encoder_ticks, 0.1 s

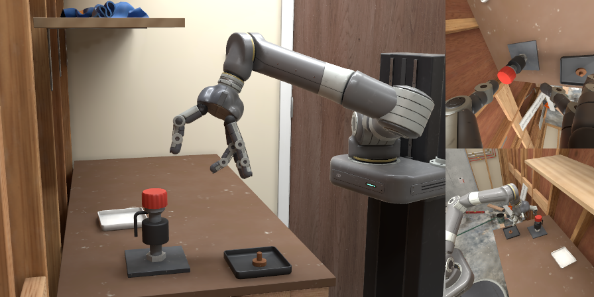R joints -57 79 -114 112 60 111 123, 652 -5 246, 50 0 -86, -71 57 -41, 79, tips 0 -53 176, 30 122 160, 0 50 178, -30 125 157. Torso joints 742. Base. Camera 1327 1165 547, -53 -82 -21, -84 54 0
1396,2946,755,3322,2733,3307,3444,79,0,-53,176,30,122,160,0,50,178,-30,125,157,742,0,0,2048

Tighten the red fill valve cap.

done
